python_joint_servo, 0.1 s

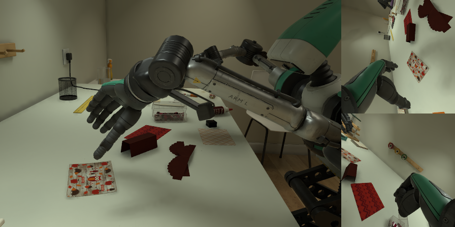R joints -20 127 65 119 -124 46 -110, 661 -97 128, 46 15 -87, 83 26 49, 0, tips 21 44 80, 18 47 124, 6 44 74, -10 40 66, -22 39 60. L joints 129 59 -77 63 116 -68 -86, 751 379 132, 61 9 -79, -21 98 -6, 96, tips 15 12 123, 21 -106 124, 4 -106 125, -13 -107 122, -28 -104 102. Torso joints 22. Camera 614 881 330, 2 -96 -28, -100 -3 4
right.servo_j([-0.352, 2.215, 1.135, 2.076, -2.162, 0.797, -1.923])
right.gripper.move(0.000)
right.move_thumb(0.021, 0.044, 0.080)
right.move_index(0.018, 0.047, 0.124)
right.move_middle(0.006, 0.044, 0.074)
right.move_ring(-0.010, 0.040, 0.066)
right.move_little(-0.022, 0.039, 0.060)
left.servo_j([2.251, 1.029, -1.346, 1.097, 2.024, -1.185, -1.509])
left.gripper.move(0.096)
left.move_thumb(0.015, 0.012, 0.123)
left.move_index(0.021, -0.106, 0.124)
left.move_middle(0.004, -0.106, 0.125)
left.move_ring(-0.013, -0.107, 0.122)
left.move_little(-0.028, -0.104, 0.102)
torso.move(0.022)

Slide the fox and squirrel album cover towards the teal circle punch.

finish()
